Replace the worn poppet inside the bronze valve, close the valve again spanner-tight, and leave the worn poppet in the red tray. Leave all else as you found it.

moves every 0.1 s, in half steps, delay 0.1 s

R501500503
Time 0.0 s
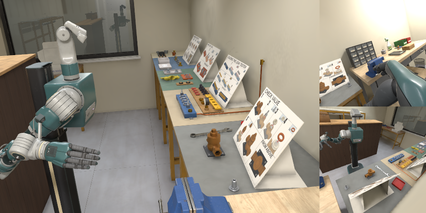C520 R440617464582544536552466422096t515488623i521606624m504606625r487607622l472604602e334648512

hold
Ri501500500r500489501l500498501
Ri502500500m501500500r500458494l502476507
R504500501m502500500r502436467l506446496
Rm502500500r503448447l507438468
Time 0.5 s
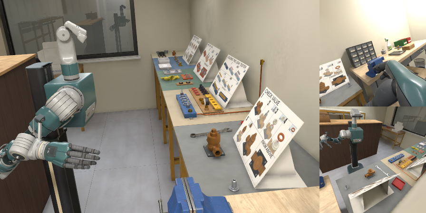C520 R440617464582544536552466422096t515488623i522605624m504606625r487579621l473590608e334649512

Ri501500500r502475456l504461454
Rl502488462
hold
Rr500501495l501500494
R501496503r500500498l500500498
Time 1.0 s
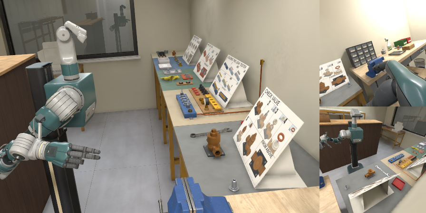C520 R440617464582544536552466422096t515488623i524605624m506606625r490539571l479539561e334649512

R501486503r500500498e501486498
R502472501r500500498e501470498
R504458501r500500498e501460496
R503450503e500454494
R501448503r500501499e498454493
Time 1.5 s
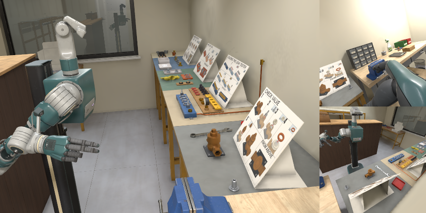C520 R440610464582544536552466422096t515488623i524605624m506606625r490540567l478539560e334643511

R501456503e501458496
R504458501e501460496
R504458501e501460498
R501460503e503460499
R501462503e502462501
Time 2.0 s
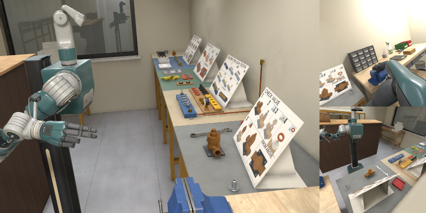C520 R440597464582544536552466422096t515488623i524605624m506606625r490540566l478539560e334631510

R503462503e502462501
R504460501e501460498
R502460501e501460498
R502462501e503462499
R503468503e504466506
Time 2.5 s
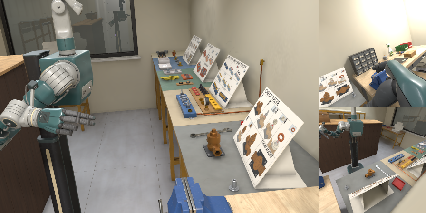C520 R440587464582544536552466422096t515488623i524605624m506606625r490540566l478539560e334620510

R503482503e504476508
hold
hold
hold
hold
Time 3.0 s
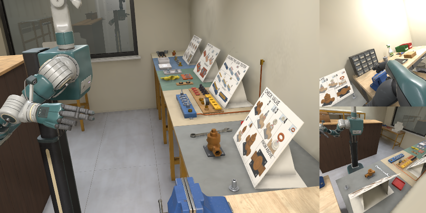C520 R440584464582544536552466422096t515488623i524605624m506606625r490540566l478539560e334615512

hold
R503498503
R507500505498498499500
R516502508498494499500
R528506512498490499500
R538508518495486496500
R549510524493482495500
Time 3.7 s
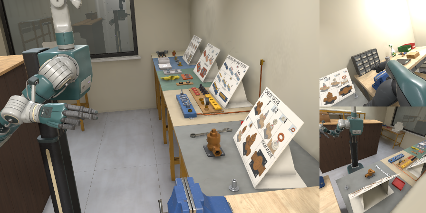C520 R443584466581544539555465425096t515488623i524605624m506606625r490540566l478539560e336616510

R557510531491480495500
R565510538489476494500
R572510548486472493500e552526451
R578510556484468492500e560526445
R579508563479466492500e565520443
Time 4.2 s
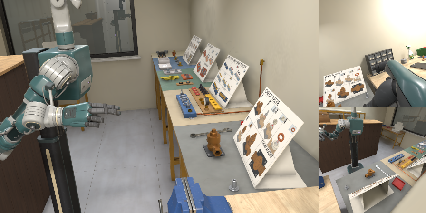C520 R458587475574543552567455442096t515488623i524605624m506606625r490540566l478539560e346622499

R580506572476464491500
R577506581474464490500
R572510588469462491500
R567512590467462490500
R560514592464462489500
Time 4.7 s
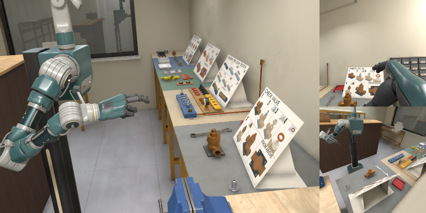C520 R478590495557551564577439479096t515488623i524605624m506606625r490540566l478539560e365624483

R552518591461462490500
R543524586459462489500e572470441
R533530578457464489500e567462446
R524536568455466488500e561458450
R518544556455468490500e555452454
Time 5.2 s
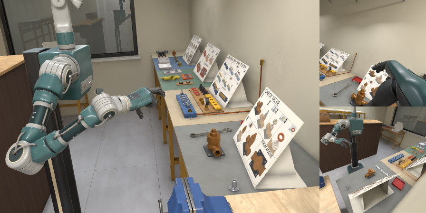C520 R491597518541570559569434530096t515488623i524605624m506606625r490540566l478539560e385618466

R512548543457470491500e547448458
R506550530458474491500e537446462
R500552517460476494500e531446467
R499550504460478494500e525446471
R496548492463480495500e520448475
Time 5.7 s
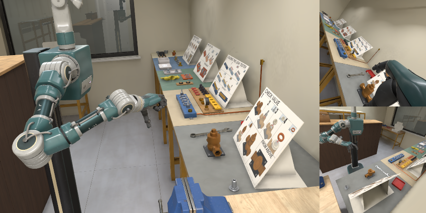C520 R494611527533587537551450571096t515488623i524605624m506606625r490540566l478539560e398604455

R495546485467482497500e513450477
R492540480471484498500e508452479
R493534478474488497500e504456484
R493530478477490498500e500464487
R492524480481492499500e500470489
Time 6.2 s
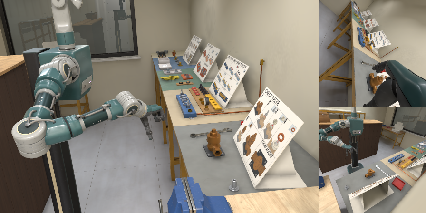C520 R493623521532593515536473589096t515488623i524605624m506606625r490540566l478539560e402591450

R494518483485494499500e497472490
R496512488490496498500
R496506494494498500500
hold
hold
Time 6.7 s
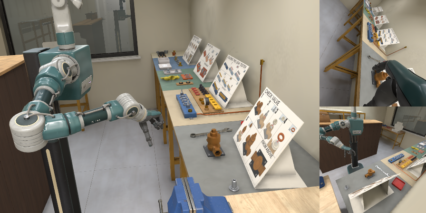C520 R492628516532594505531484594096t515488623i524605624m506606625r490540566l478539560e402585448

hold
hold
hold
R498498506
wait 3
B502501500
B508506500
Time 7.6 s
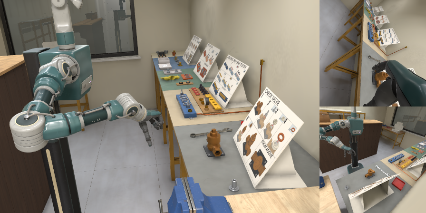C520 R492628516532595505531484594096t515488623i524605624m506606625r490540566l478539560e402586448

B518513500
B528520500
B536526500
B543531500
B549535500
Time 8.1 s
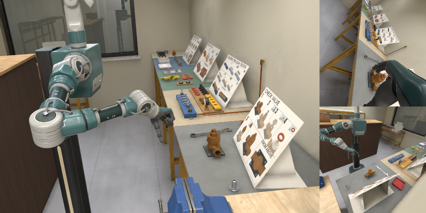C520 R506628524532594505531484594096t515488623i524605624m506606625r490540566l478539560e414586455

B552537500
B553538500
B552537500
B550535500
B545532500
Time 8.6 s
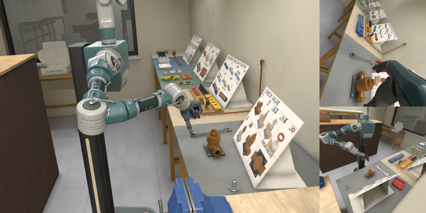C520 R537628541532595505531484594096t515488623i524605624m506606625r490540566l478539560e444586471

B539528500
B532523500
B524517500
B514510500
hold
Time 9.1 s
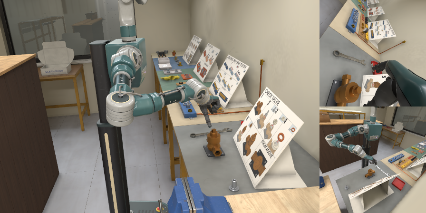C520 R556628552532595505531484594096t515488623i524605624m506606625r490540566l478539560e465585483

hold
hold
hold
hold
hold
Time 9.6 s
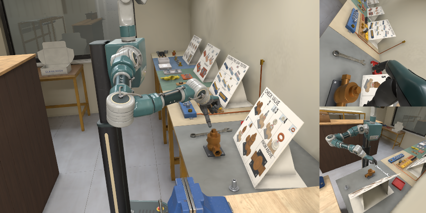C520 R556628551532595505531484594096t515488623i524605624m506606625r490540566l478539560e466585483

hold
hold
R499508502500500506500t500501500i500497501m500499500
R502518501497500514500t500506501i500490501m500493500
R506524500495498519500t500512501i500485501m500488500
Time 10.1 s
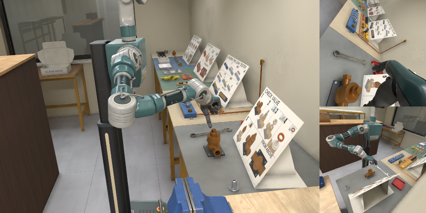C520 R556629552529596505532485594096t515488623i524604625m506606625r490540566l478539560e467587484

R504528501496498524500t500514501i500488500m500488500
R504530501496500524500t500512500i500497500m500488500
R503534499496500524500t500505500i500496500m500495500
R503542499496498522500t500504500m500495500
R504552501497498520500t500506500i500498500m500499500
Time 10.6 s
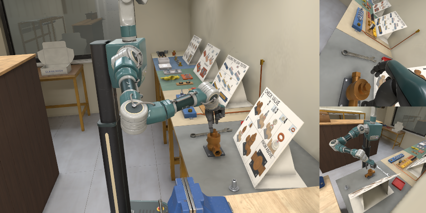C520 R557638551508600501533496594071t515504624i524589626m506590625r490540566l478539560e476595488

R504556506498500512500t500514500i500496500m500495500r500500498l501500498
R505554508t500503500i500499500m500498500r500499500l501500500
R508536514t500496500m500499500r500500501
R512516519t500493500i500501500r500500501l500500501
R523504525t500495500
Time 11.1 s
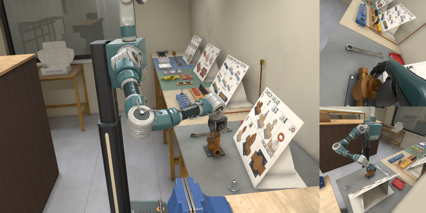C520 R559651552500600500532500595065t515507624i524586626m506587625r490540566l479539560e481602492

R532502529
R533500533t499505500
R528498540t499510501
R514498550t502513501
R495498554t507514501
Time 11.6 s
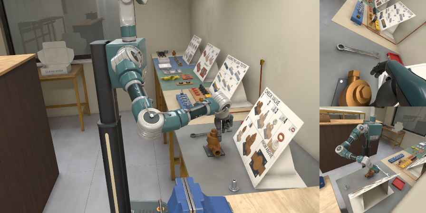C520 R567651559501600500532500595075t507498623i524587626m506587625r490540566l479539560e489607497

R476498549t512514501
R462500535t517511501
R451502516499502502500t518503501
R449504499t515496501
R458506481t510489501
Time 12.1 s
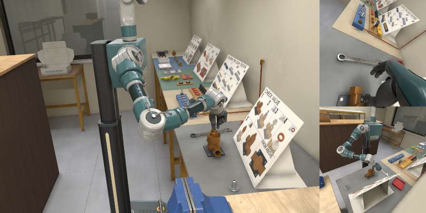C520 R561650568500600499531500595051t517521623i524587626m506587625r490540566l479539560e490609499

R469504468t505487501
R485502460t499485501
R498502459t496486500
R516500461t495488500
R528500470t493491500
